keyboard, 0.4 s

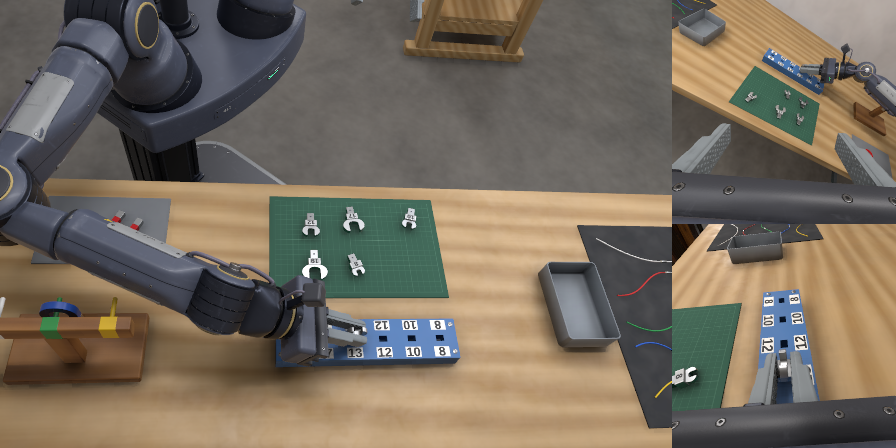R 128 753 303, 85 53 6, 6 0 -100, 13. L 153 531 775, 4 56 -83, -89 -36 -29, 110. Camera 806, 11 83 54, 99 -13 0

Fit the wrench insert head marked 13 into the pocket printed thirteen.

R> d1 f8 z15
